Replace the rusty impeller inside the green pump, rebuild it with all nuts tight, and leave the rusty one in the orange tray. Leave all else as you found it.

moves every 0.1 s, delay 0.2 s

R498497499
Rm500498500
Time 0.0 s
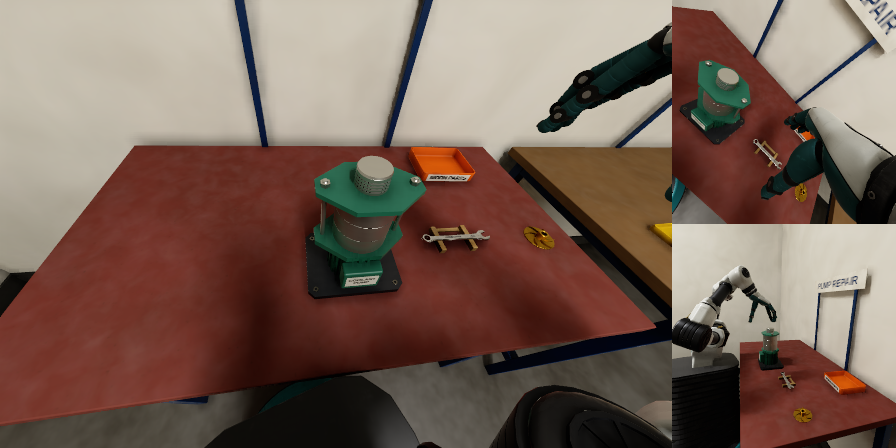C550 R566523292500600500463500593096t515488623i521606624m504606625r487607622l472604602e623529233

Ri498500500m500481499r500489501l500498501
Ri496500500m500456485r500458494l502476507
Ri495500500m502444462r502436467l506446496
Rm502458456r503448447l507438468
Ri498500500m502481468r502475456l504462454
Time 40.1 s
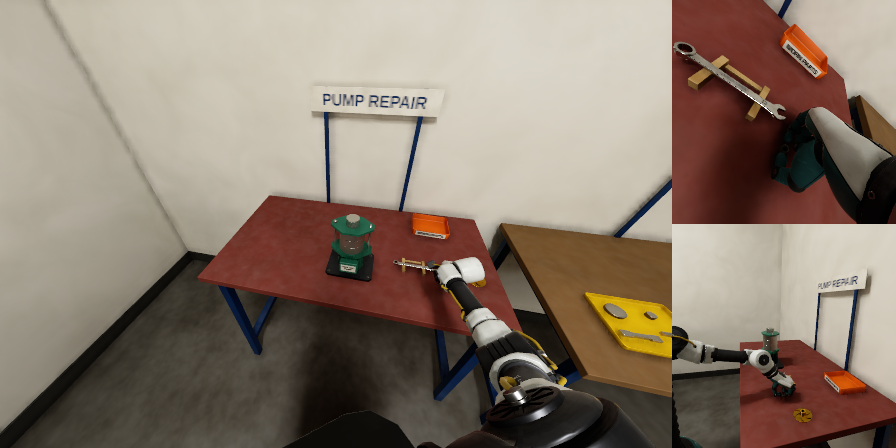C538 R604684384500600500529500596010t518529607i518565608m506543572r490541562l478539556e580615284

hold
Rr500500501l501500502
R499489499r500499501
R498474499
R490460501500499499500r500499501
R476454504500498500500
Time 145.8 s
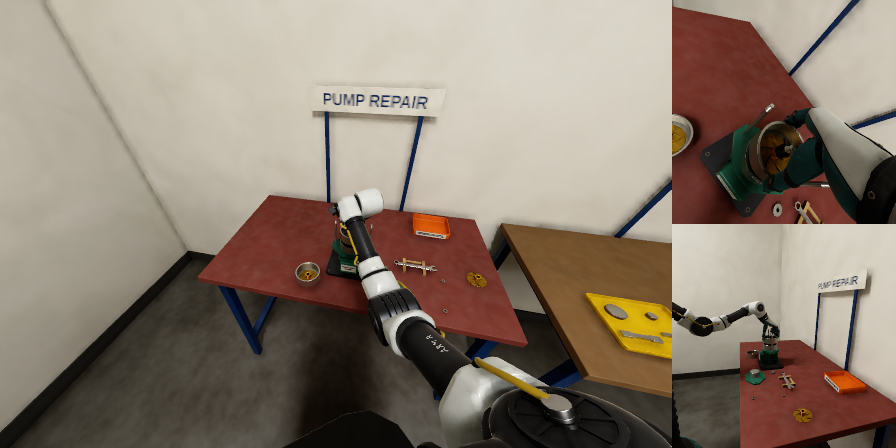C538 R514634406500600500482500598088t515496625i525598625m506599625r490542556l478542551e529608306

R504446496
R519453490
R536467481
R550481475
R554491473
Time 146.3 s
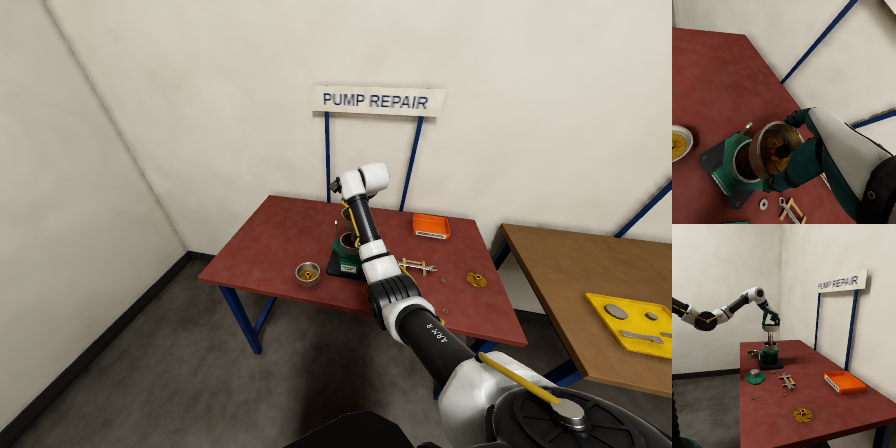C538 R519613404500600501482499598088t515496625i525598625m507599625r490542556l478542551e534604310

R556503473
R554512473
R548524475t503551496i497471501r500501500
R543531477
R538538479
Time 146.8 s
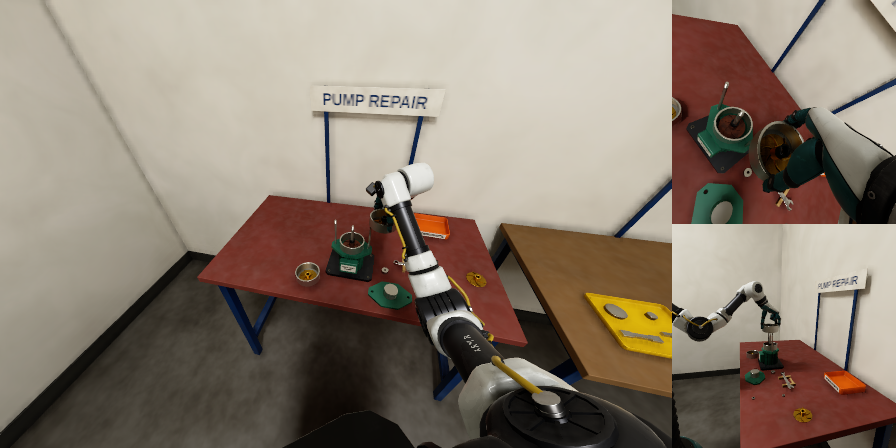C538 R544614392500600501482499598088t515496625i525598625m506599625r490542556l478542551e564610300

R537541481
R535544481
R535543482
R535543482
R535543482
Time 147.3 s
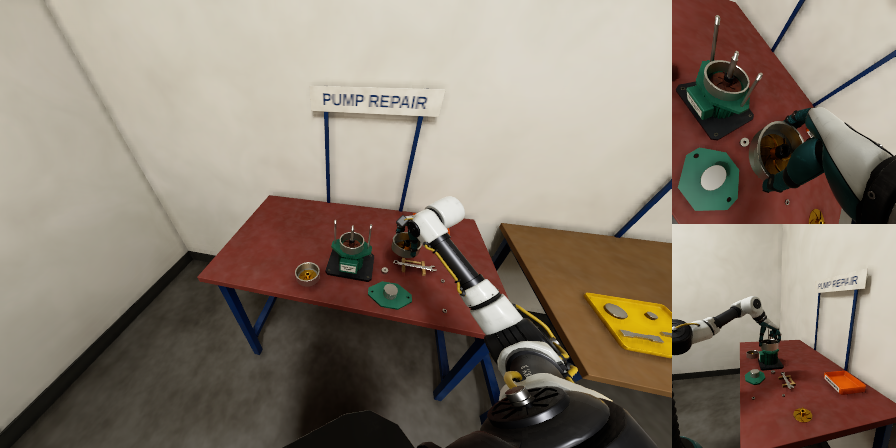C538 R562635383500600500482500598088t515496625i524599625m506599625r490543556l478542551e589607282

R535544482
R534542483
R531540484500500499500
R526536486
R517532490
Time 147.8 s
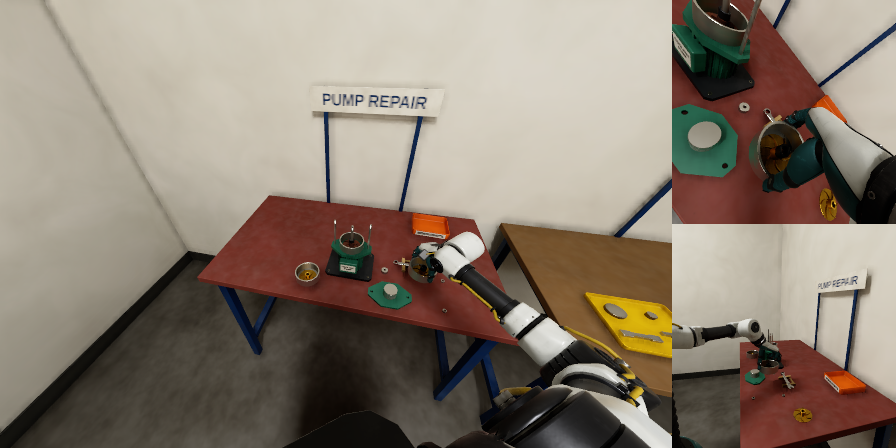C538 R579658375500600500482500598088t515496625i524599625m506599625r490543556l478542551e599603271

R509526494
R502518497
R500511499
R499503499
hold
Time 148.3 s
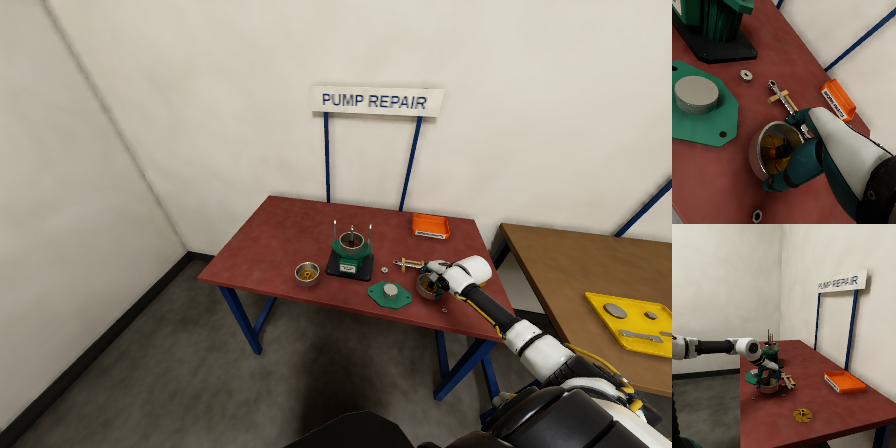C538 R586673372500600500482500598088t515496625i524599625m506599625r490543556l478542551e596608269

Rt502550496i497470501m500472497
hold
R499498499t501545498i498473501m500475498
Rt500520502i499488502m500488500
Rt500499500i500501500m500501500
Rt500498500i500503500m500503500
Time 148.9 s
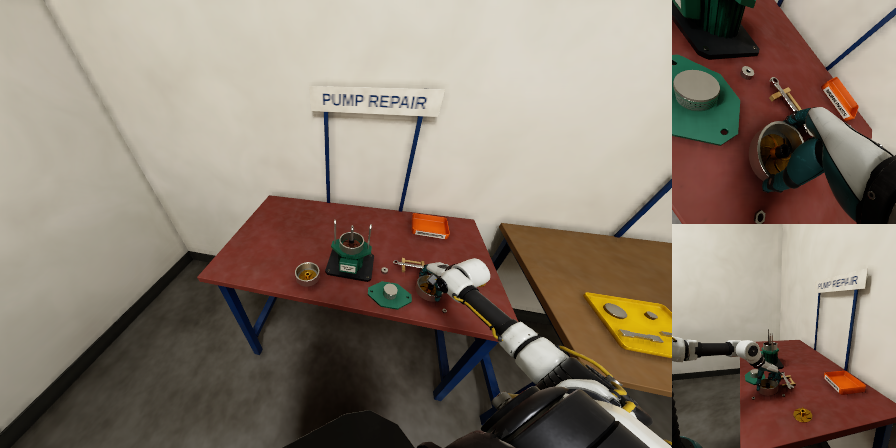C538 R586675372500600500482500598089t515495625i524599625m506599625r490543556l478542551e595609269

Rt500497500i500504500m500504500
Rt500496499i500505499m500506500r500498502l500499502
Rt500496499i500504499r500499504l500499503
hold
Rt500499500r500499506l501499505
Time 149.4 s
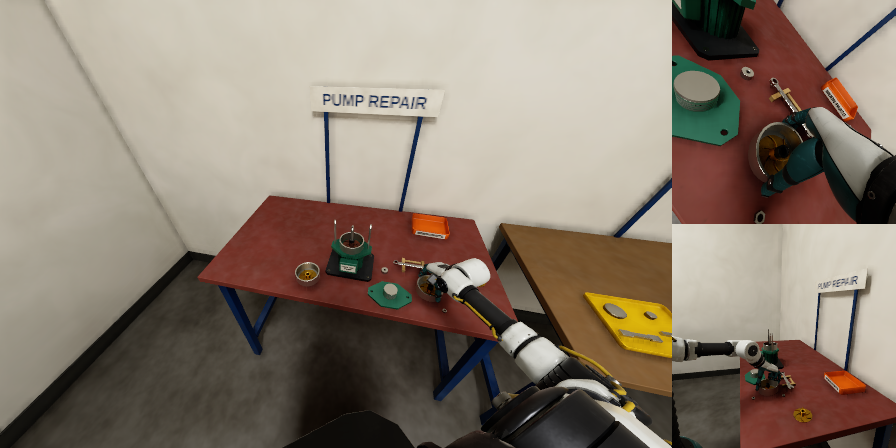C538 R586674372500600500482500598096t515489624i524604625m506605626r490541557l478541552e596609270

Rr500499505
Rr500499505l501499504
Rr500500502
Rr500500502
Rr500500501l500500501
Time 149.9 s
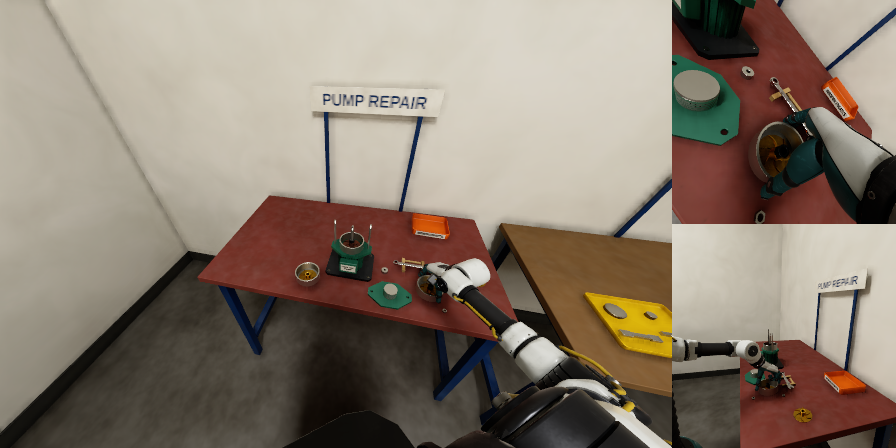C538 R586674372500600500482500598096t515488623i524606624m506607625r490540565l479539559e596609269

hold
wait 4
R499483500t500515501i499486501m500489500
R496468501t500516501i499485501m500488500
R486455506t500514501i500487501m500489500
R475454510t499496500i500505500m500489500
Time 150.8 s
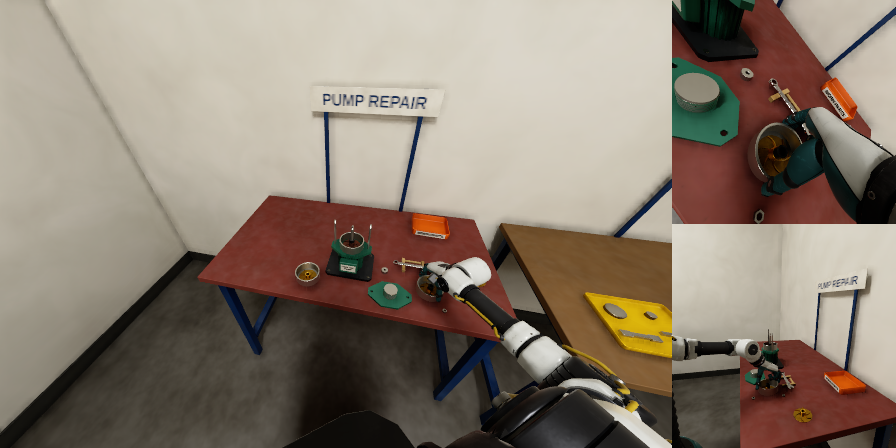C538 R586669372500600500482500598083t516499624i523595626m506598626r490540566l479539560e599605269

R466452515m500488500
R462454517m500488500
R461455517m500488500
R462456517i500501500m500488500
R461455517m500488500
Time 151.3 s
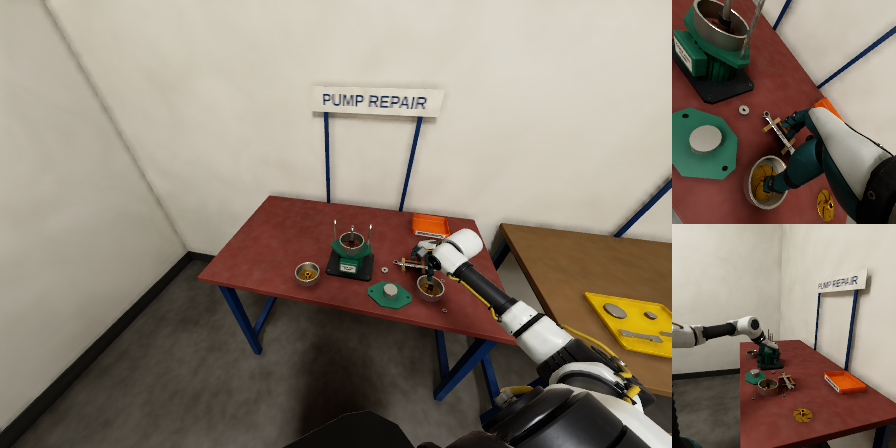C538 R571648379500600500482500598080t515495624i524599626m506581626r490540566l479539560e595605277

R461455517m500491500
R461456517t501520502i500490502m500494498r500500498l500500499
R460456518t500505500i500496500m500495500r500501500l501500500
R457461519t500509499i500490499r500500501
R454466520t500503499i500494499r500500501l500500501
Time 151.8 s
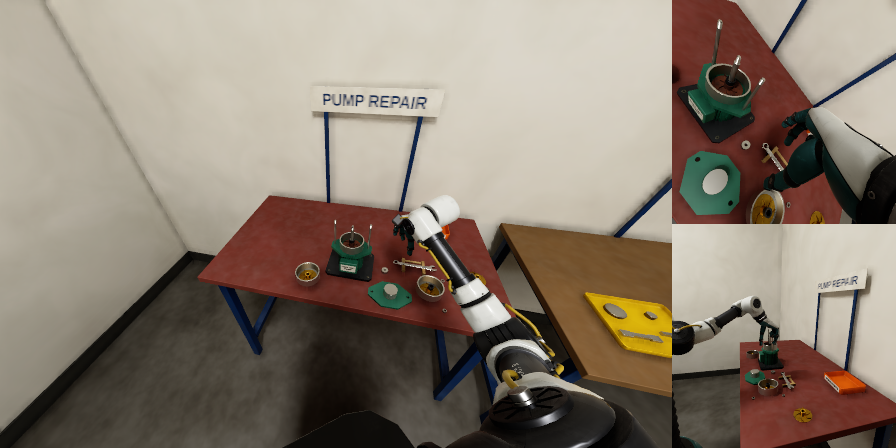C538 R553627388500600500482500598060t515506626i524594627m506567625r490540565l479539559e574611293

R451476521t500508499i500491499
R449484522t500511500i500489500
R449493522t500511500i500489500
R453498520t500512500i500488500
R460501517t500511500i500488500
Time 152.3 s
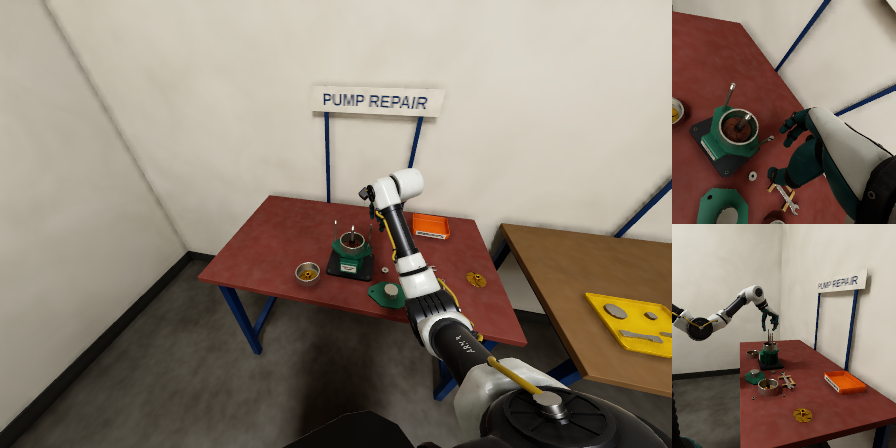C538 R530616398500600500482500598042t515516625i523580625m506565626r490540566l478539560e543609307

R467501514i500491500
R475500510t502519495i499491498m500491496r500500498l501500498
R482500506t500503500i500496500m501500500r500500499l501500500
R490499502t501511497i500494499m500495498r500500499l500500499
Rt499494502i501500501m500505502r500500501l500500501
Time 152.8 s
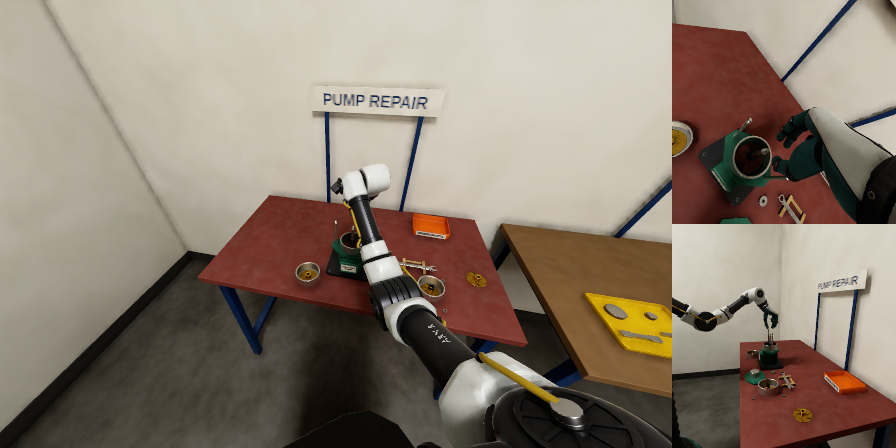C538 R515617405500600500482500598013t516534622i523565624m506560624r490540565l479539559e528603310

hold
hold
hold
R500510499
R500523499
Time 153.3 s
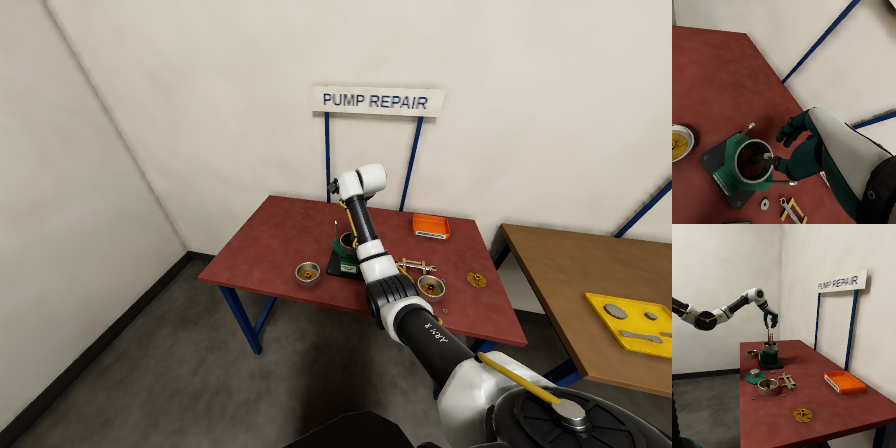C538 R514618406500600500482500598021t515529624i524565625m506565625r490540566l479539560e528603310

R500537499
R499539499
R499539498
R499534498
R500528498
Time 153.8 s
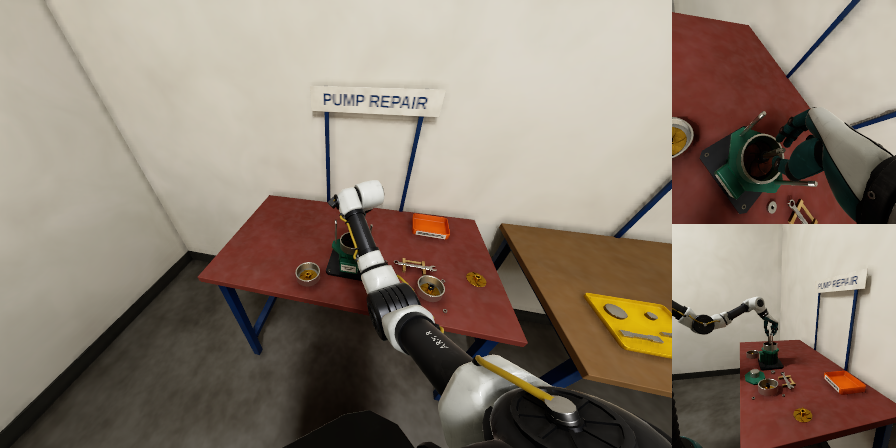C538 R514634406500600500482500598021t515529624i524565625m506565625r490540566l479539560e529609306

R500523498
R500516499
R499511499
hold
R499501498
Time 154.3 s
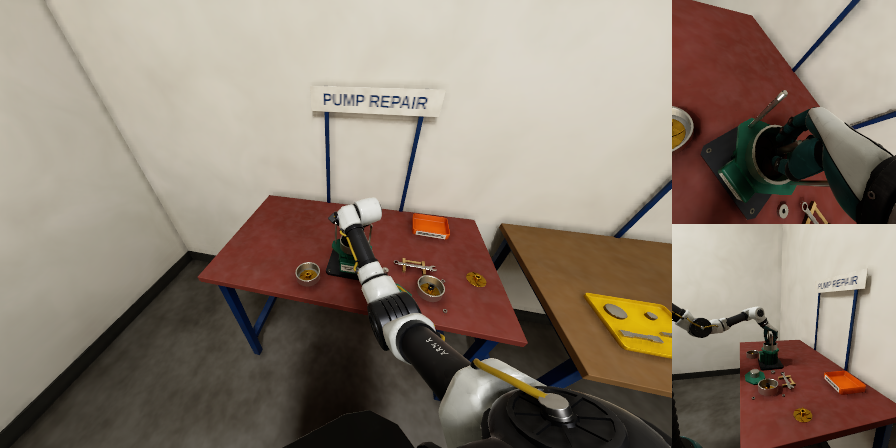C538 R514645406500600500482500598021t515529624i524565625m506565625r490540566l479539560e529611304

R500498498
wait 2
Rt500505500i500495500m500495500
hold
Rt500505500i500494500m500494500
Rt500503499i499499499m500498499
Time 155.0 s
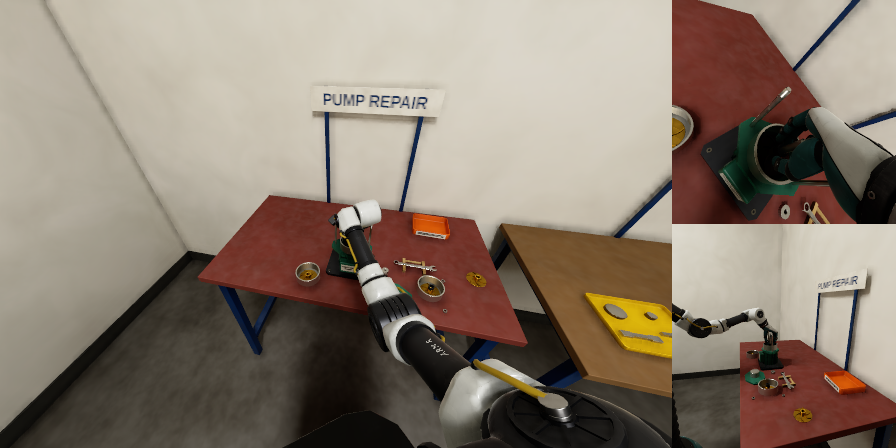C538 R514646406500600500482500598018t515530624i524563626m506563626r490540566l479539560e529611304

Rt501510496i499497498m500495497r500500498l500500498
Rt501517494i499494498m500492496r500500497
Rt501515495i499494498l501500497
Rt500511497i499496499m500494497r500500497l501501497
Rr500500497
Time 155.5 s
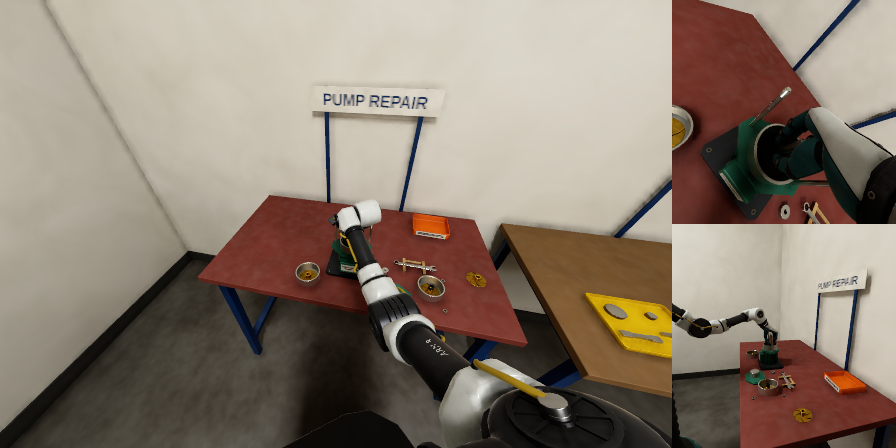C538 R514646406500600500482500598013t516533624i524560625m506562625r490540564l479539558e529611304

Rl500500498
Rr500500497l500500498
hold
R499497499r500501497l500501498
R499495499
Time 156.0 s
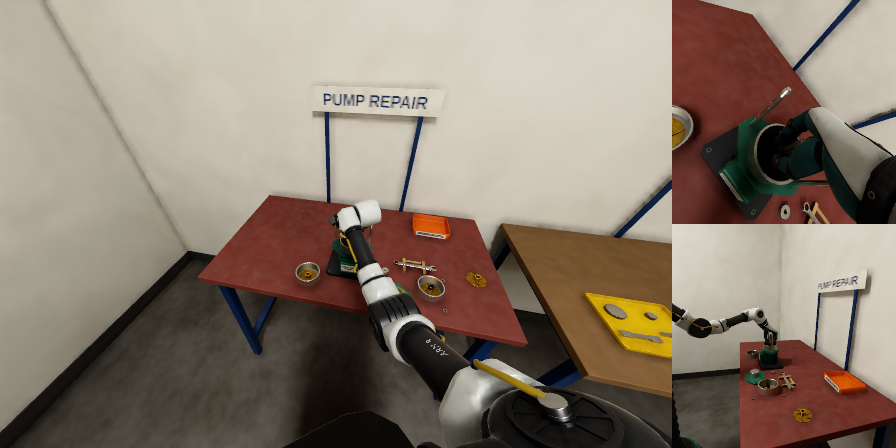C538 R514646406500600500482500598013t515532624i523560625m507562625r490540560l479540554e529611304

R499492499r500501498l500501498
R500488499
R500479499
R499468499i500497499r500501499l500501499
R499454499
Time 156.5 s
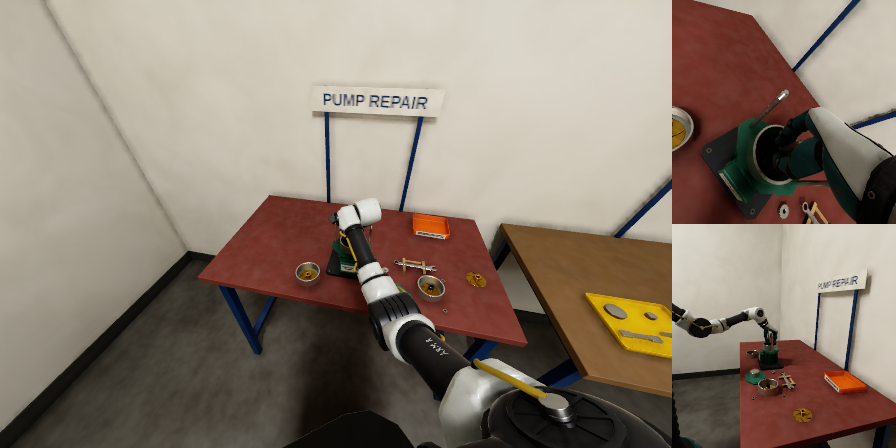C538 R514643406500600500482500598013t515532624i523560625m507562625r490541557l478541552e529611305

R500445499t500514496i499496499m499493498
R503439498t500515495m499492497r499501499
R509442495t501517494i499494498m499491496
R525459489t500510497i500496499m500493497
R540482484
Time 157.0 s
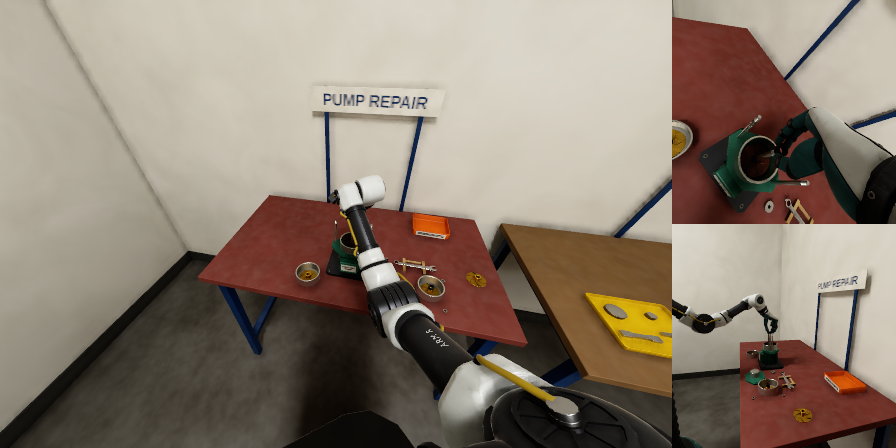C538 R515620406500600500482500598013t515534624i523560625m506562625r490542556l478542551e529604310

R550508481t500511496i499495498m500492496r500501500
R551522481t500514496m500491496
R549529482t500510497i499496499m500493497
R547531482i499497499
R546531482
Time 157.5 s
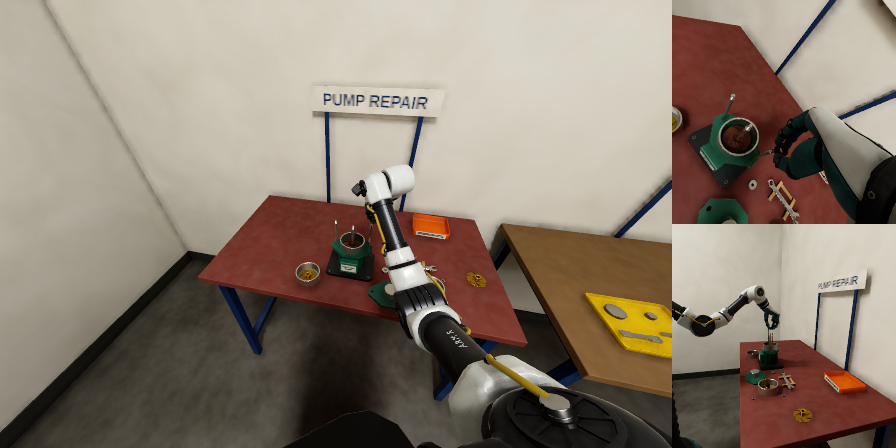C538 R535619399500600500482500598013t515533624i524559625m506562625r490543556l478542551e551610304

R547532482
R548531482
R549532482
R549532482
R548531482
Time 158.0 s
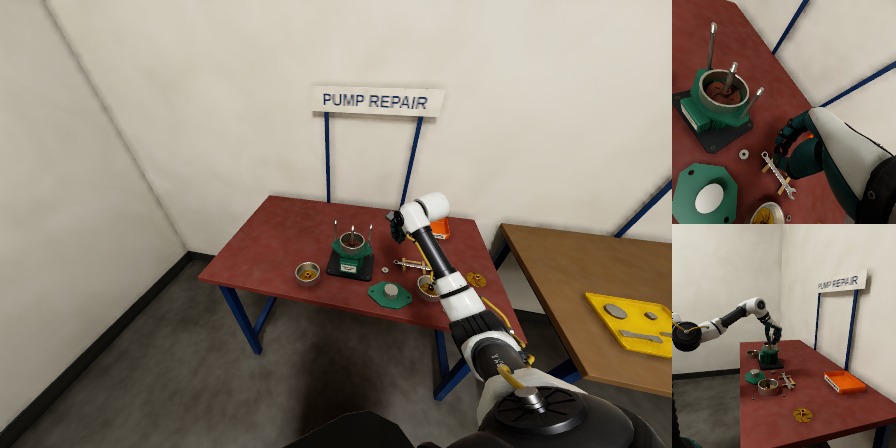C538 R558635391501600500482500598013t515533624i524560625m506562625r490543556l478542551e578611290

R548531482
R548531482
R548532482
R548532482
R547532482
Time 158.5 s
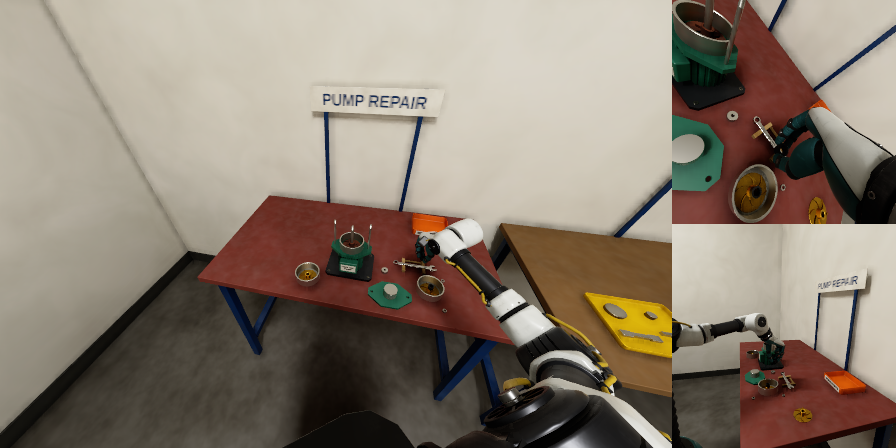C538 R582651382500600500482500598013t515533624i524560625m506562625r490543556l478542551e598601278

R547531483500500500500
R544529484t500513496i499496499
R538528486t501514495i499495498m500492496
R526527490t501516494i499494498m500491496
R514526493t501516495
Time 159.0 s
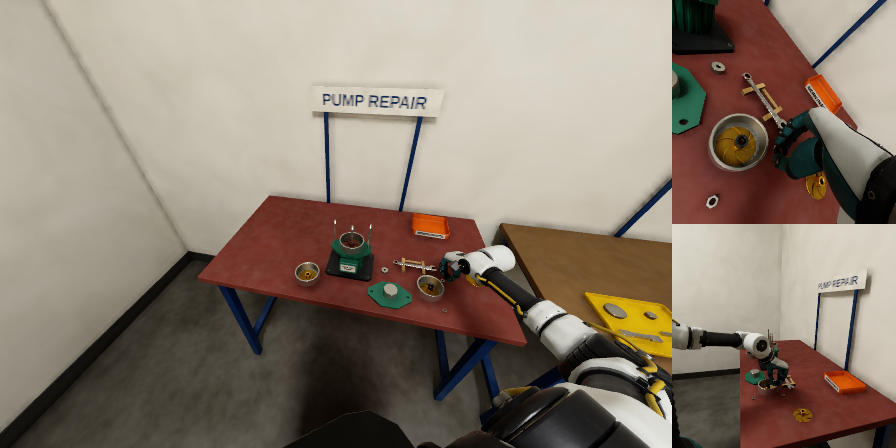C538 R605667375500600500482500598013t515533624i524560625m506562625r490543556l478542551e603597273

R505521497m500490496
R501515498t500510497i499497499m500493497
hold
R498502499
hold
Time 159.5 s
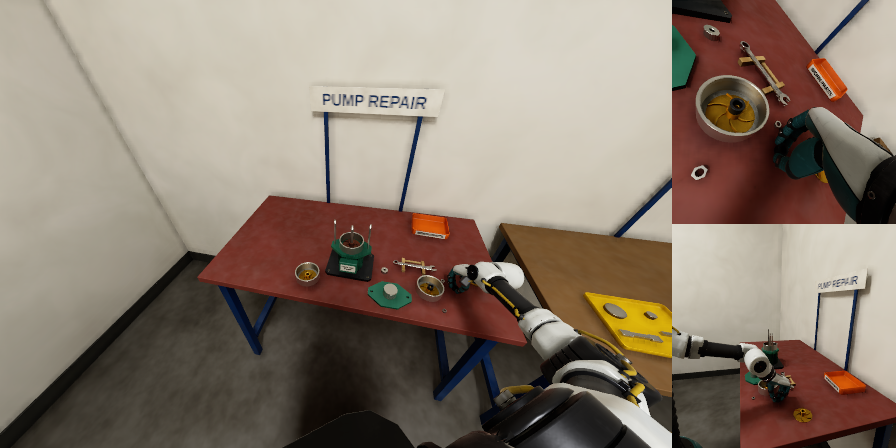C538 R611678372500600500482500598013t515533624i524560625m506562625r490543556l478542551e598603275

hold
R499497499
hold
hold
R498497499
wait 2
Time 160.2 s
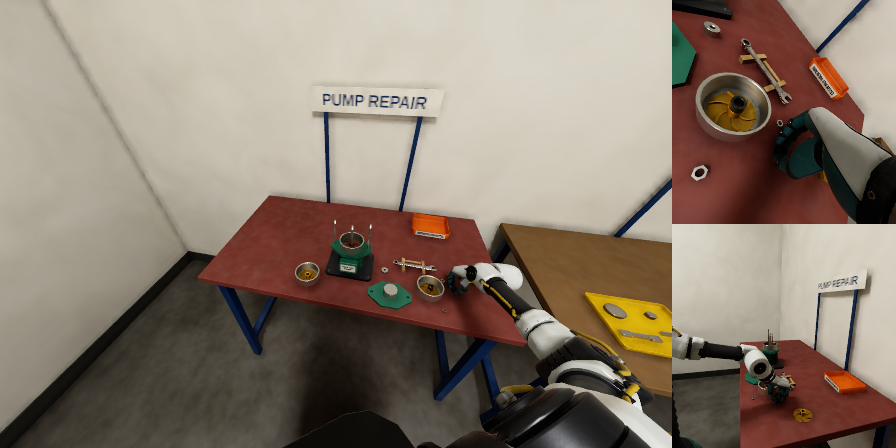C538 R611679373500600500482500598013t515533624i524560625m506562625r490543556l478542551e598603275

hold
Rt500505499i500498500m500496499
Rt500501500i500499500m500499500
Rt500498500i500502500m500502500
Rt500497500i500503500m500503500
hold
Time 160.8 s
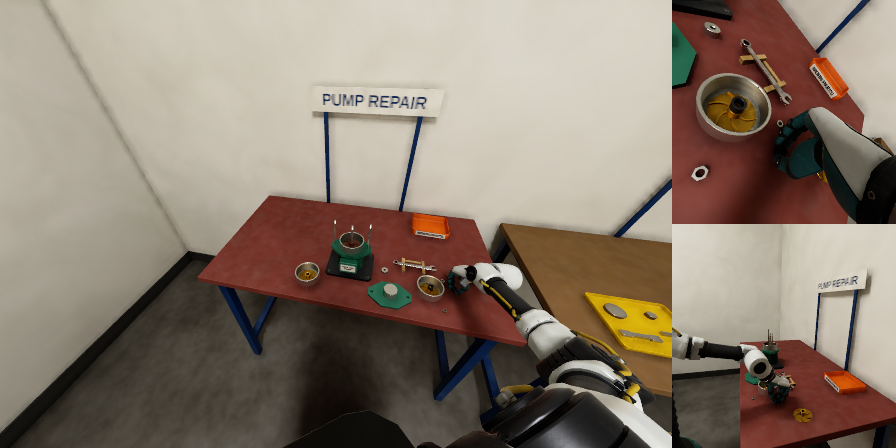C538 R610679373500600500482500598015t515532624i524560625m506563625r490543556l478542551e598603275

Rt500499500i500502500
Rt500499500r500498502l500499502
Ri500502500r500498504l500499503
Rt500498500r500498507l501498505
Rl501499503
Ri500501500r500500503l501498504
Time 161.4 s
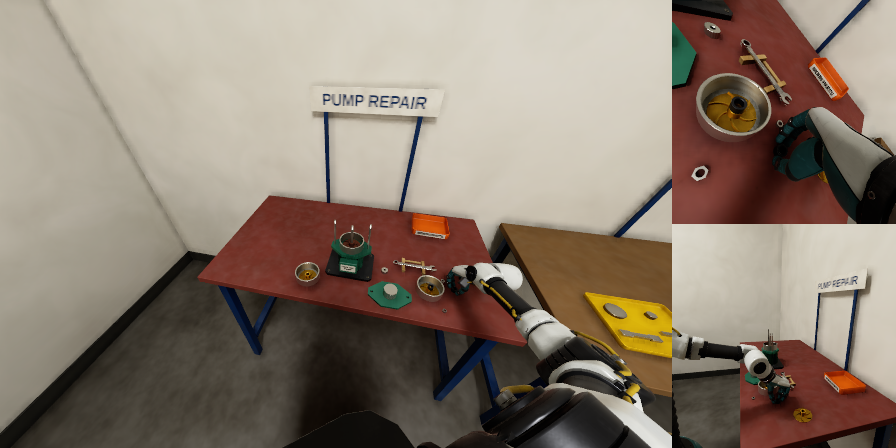C538 R610679373500600500482500598021t515529624i524564625m506566625r490541559l478541553e598603275

Rr500500502
Rr500500502l501499503
Rr500500502l500500502
Rr500500502
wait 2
R498499499
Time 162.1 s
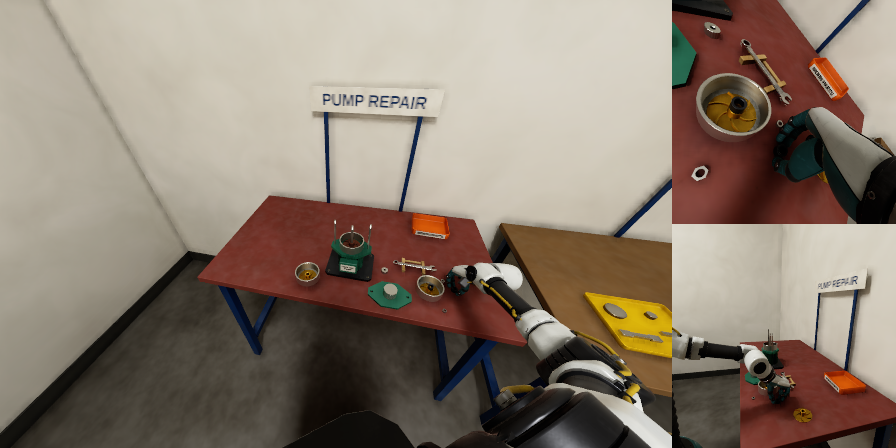C538 R610679373500600500482500598023t514528624i524566625m506566625r490541566l478539559e598603275

hold
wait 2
R496483500t501501500m500499500
R490469502t501500500
R476459507
R462462511
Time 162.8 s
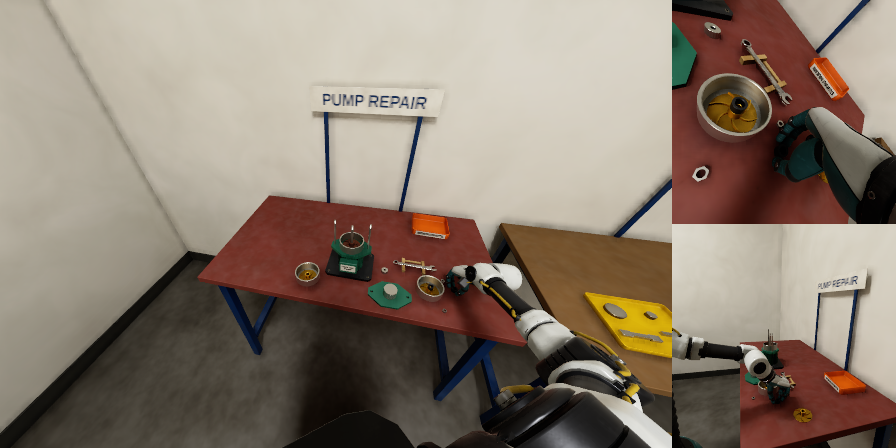C538 R610676373500600500482500598022t515528624i524566625m506565625r490541566l478539559e601600274

R454462514m500501500
R452463516
R452464516
R451464516
R452463516
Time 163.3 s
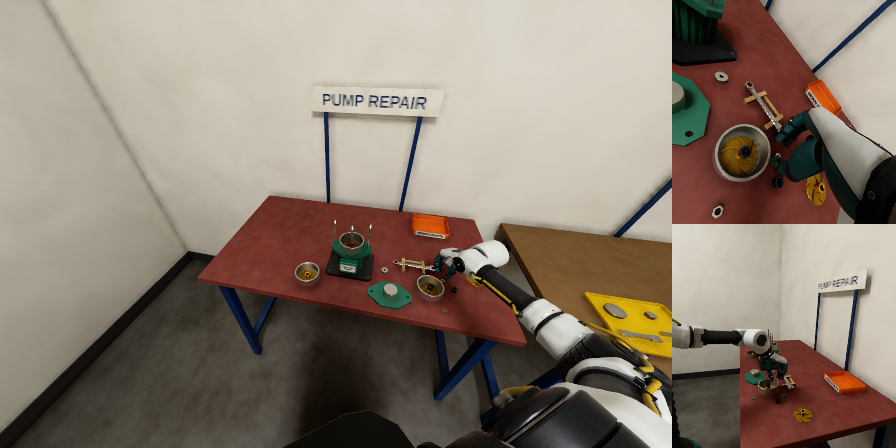C538 R591658379500600500482500598023t515528624i524566625m506566625r490541566l478539559e600600276

R452463515
R452464515
R452464515
R452464516
R452464516
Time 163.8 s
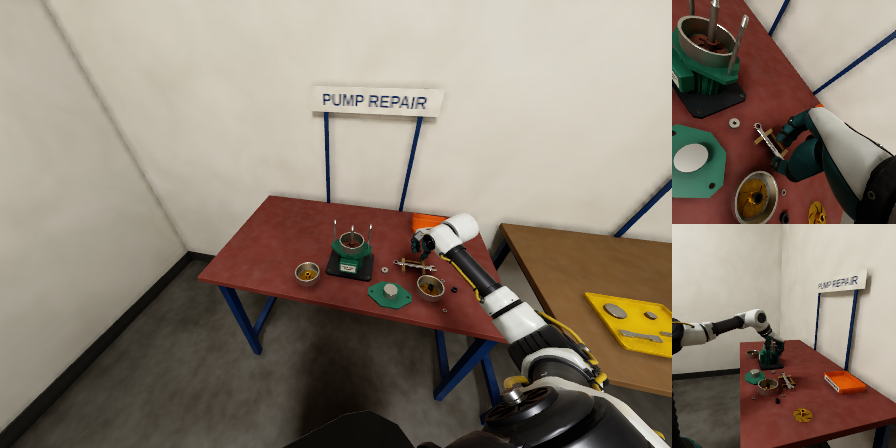C538 R569641387500600500482500598023t515528624i524566625m506566625r490541566l478539559e584609286

R452464515
R452464515
R452466515
R450469516
R447475517
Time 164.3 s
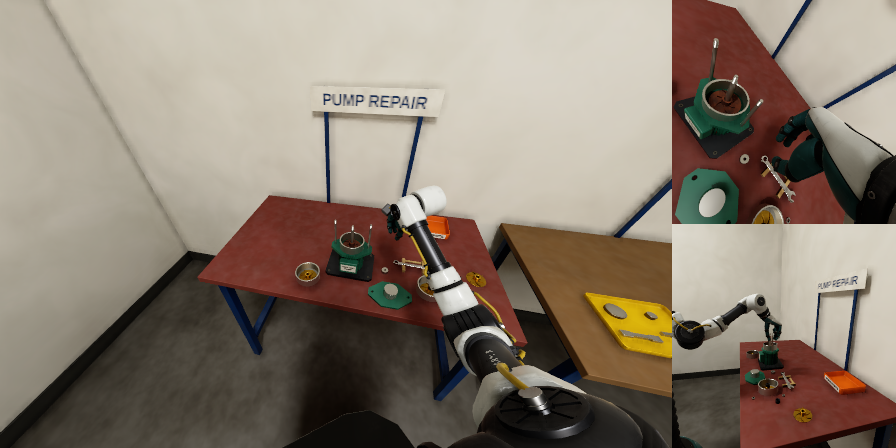C538 R546624395500600500482500598023t515528624i524566625m506566625r490541566l478539559e558611302

R444484517
R444497517
R449510515
R466530510
R484546504
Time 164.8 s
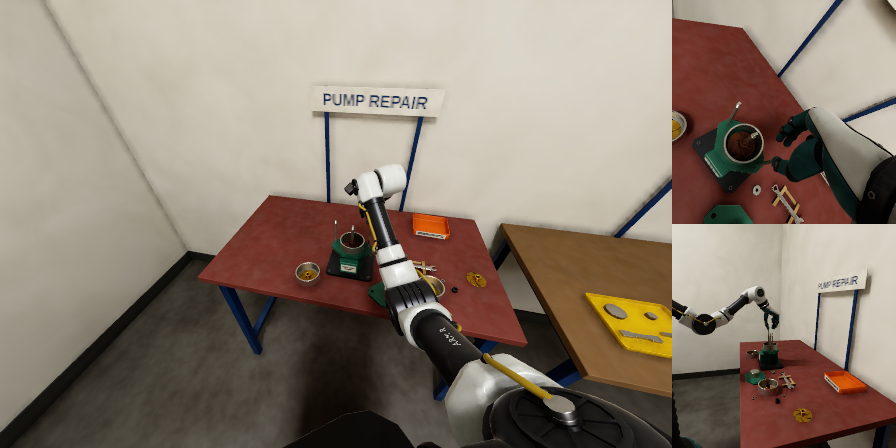C538 R520617404500600499482501598023t515528624i524566625m506566625r490541566l478539559e531605310

R497553500
R500550498
R500541498
R499533498
R499522499
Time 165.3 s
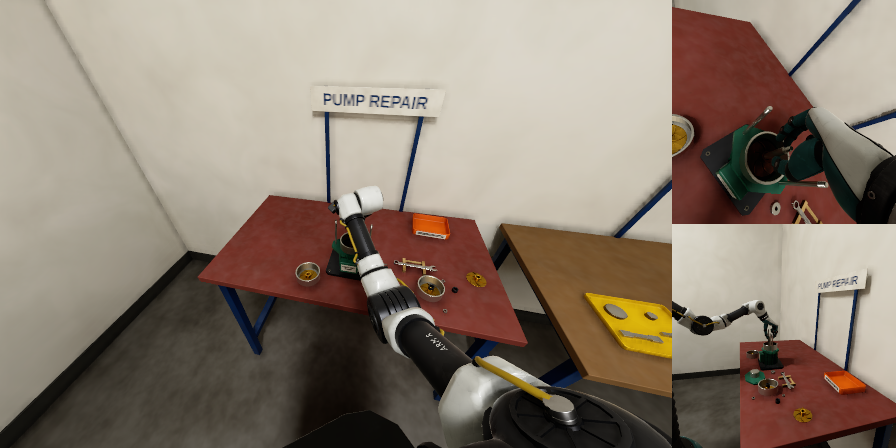C538 R514639406500600499482501598023t515528624i524566625m506566625r490541566l478539559e529610305

R500515498
R500507498
hold
R500498499
hold
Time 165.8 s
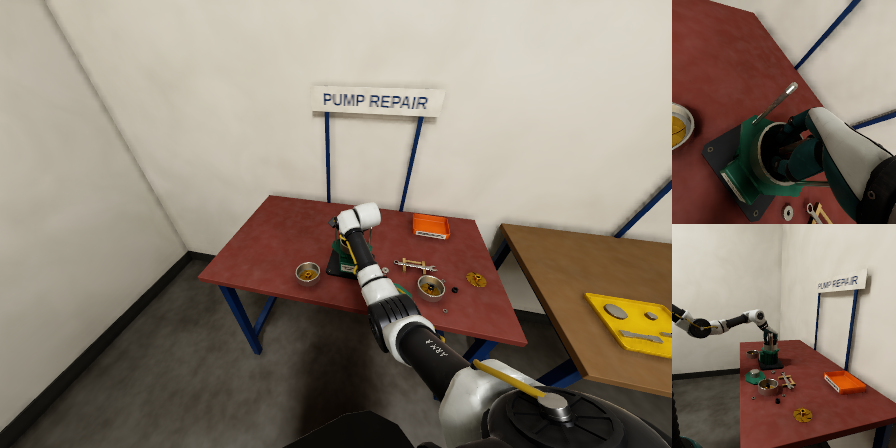C538 R514649406500600500482500598023t515528624i524566625m506565625r490541566l478539559e529612304

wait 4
R501498499
hold
R500498499
hold
hold
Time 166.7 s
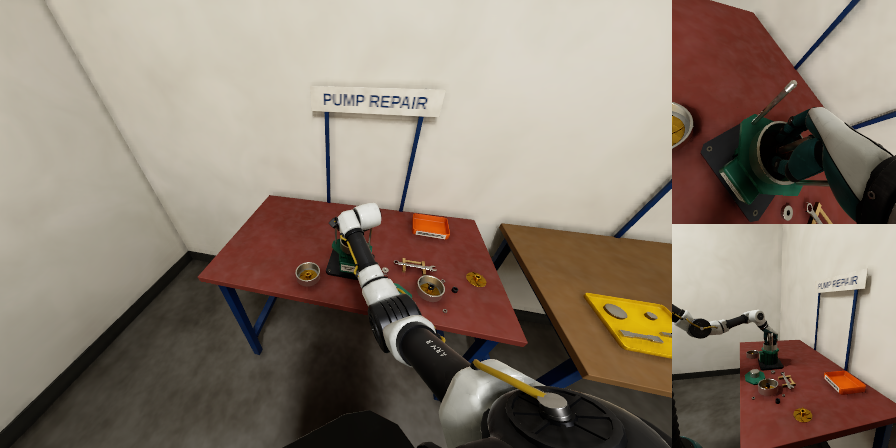C538 R514649406500600500482500598022t515528624i524566625m506565625r490541566l478539559e529612304

Rt500504500i500496500m500495500
hold
Ri500496500m500495500
Rt500499500i500496500m500500499
Rt499500500i500498500m500499499
Rt500508498i499498499m500495498r500500499l501500499
Rt501517495i499495498m500491497r500500497l501500497
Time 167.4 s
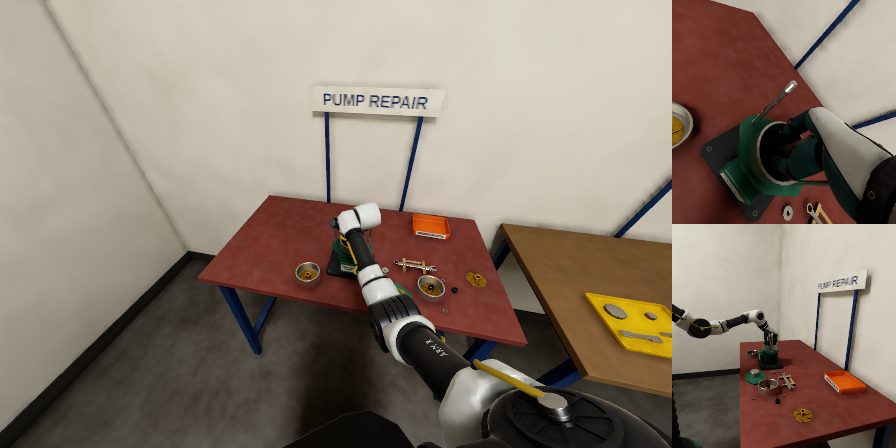C538 R514649406500600500482500598018t515529624i524560625m506562625r490541566l478539559e529612304

Rt501513497i499497499m500494498
Rt501513496i499496498m499493497r500500497
Rt501514496i499495498m499492497r500500497l501501497
hold
Rt501513496r500500497
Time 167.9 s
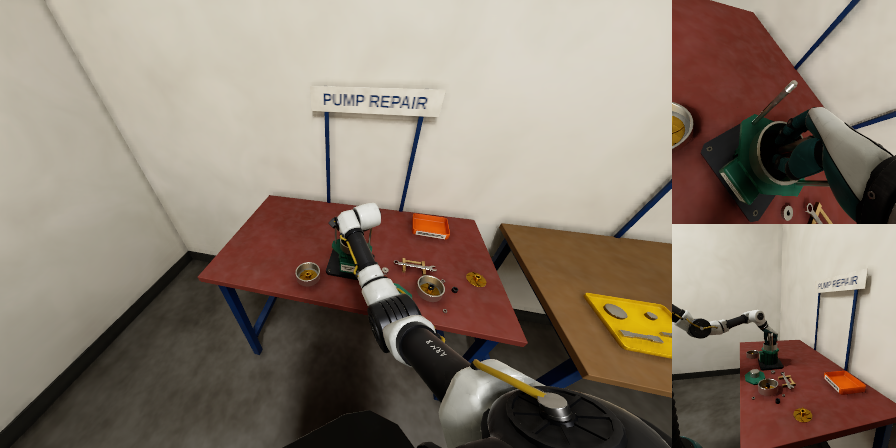C538 R514649406500600500482500598014t515532624i523560624m506561625r490541562l479539556e529612304

Rr500501497l500500498
hold
R500496499
R500494499r500501498l500501498
R500491499
R499486498
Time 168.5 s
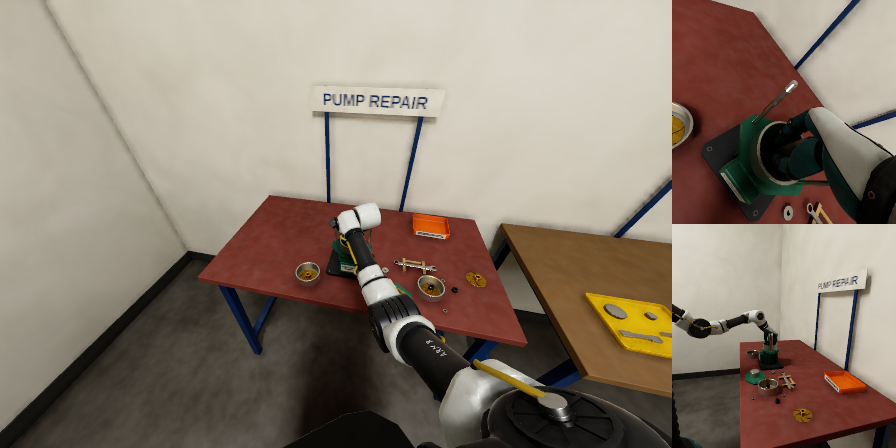C538 R514648406500600500482500598014t515532624i524560624m506561625r490541558l479540553e529612304

R499477498r499501499l500501499
R499468499
R499457499
R499448499t500515495i499494498m500491496
R499442499t501517494i499493498m500490496
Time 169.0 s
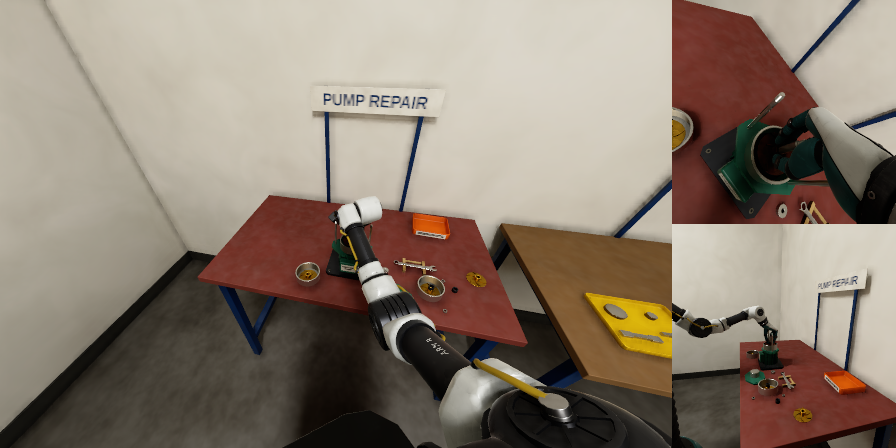C538 R514639406500600500482500598014t516532624i524560624m506561625r490543556l478542551e529610306

R499443499t501520493i498492497m500489495
R499448499t501519493
R499456498
R500464498
R500472498
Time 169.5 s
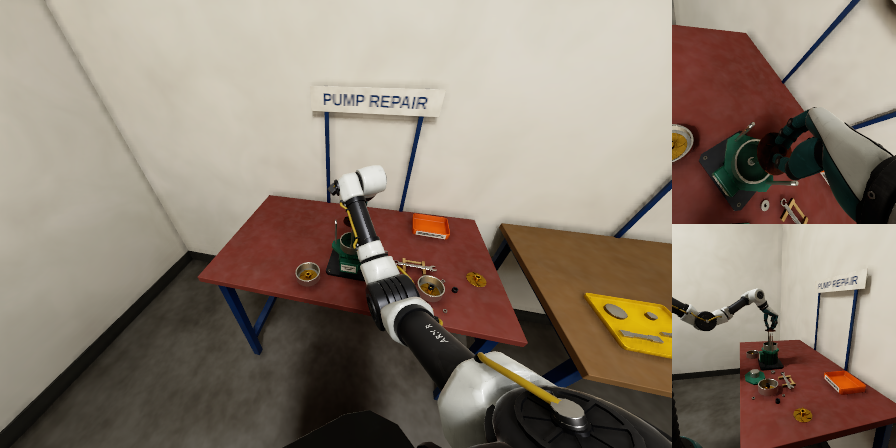C538 R514614406500600500482500598014t515532624i523560624m506561625r490543556l478542551e527601312

R500483499
R499492498
hold
hold
hold
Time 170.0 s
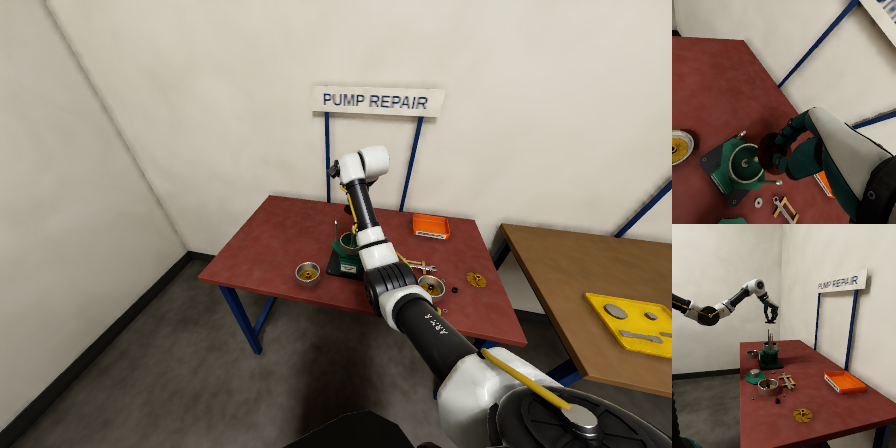C538 R514606406500600500482500598014t516532624i523560624m506561625r490543556l478542551e527598314

hold
hold
R499498498
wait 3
B501498501
B505490506
B510479512
B516468518
Rt500519494i499493498 B521459524
